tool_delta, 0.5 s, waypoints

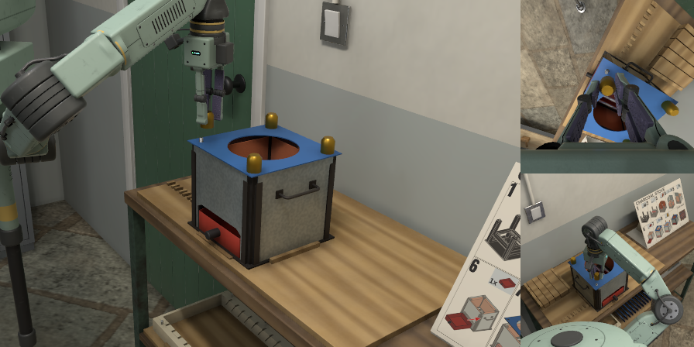R -89 342 1104, 0 100 0, 40 0 92, 25. Base. Camera 600, 1 39 92, 100 -4 0

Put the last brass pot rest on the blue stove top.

R510499514500500500476 B500500500
